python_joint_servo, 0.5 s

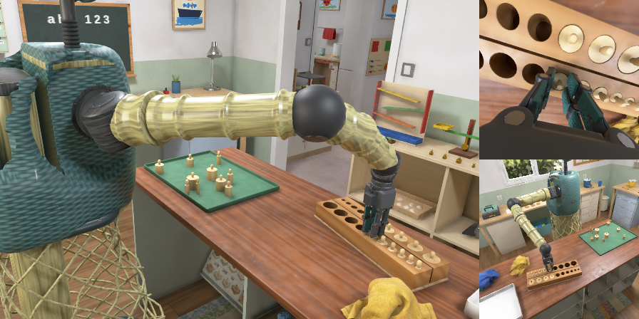R joints 114 61 38 86 -74 -62 27, 740 -585 84, -1 0 -100, -20 -98 0, 24. Torso joints 695. Base. Camera -284 -1191 727, 57 74 -36, 80 -60 3
arm.servo_j([1.991, 1.061, 0.669, 1.496, -1.297, -1.086, 0.478])
arm.gripper.move(0.024)
torso.move(0.695)
base.move(0.000, 0.000, 0.000)

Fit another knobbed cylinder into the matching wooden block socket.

arm.servo_j([2.071, 1.070, 0.657, 1.518, -1.283, -1.154, 0.480])
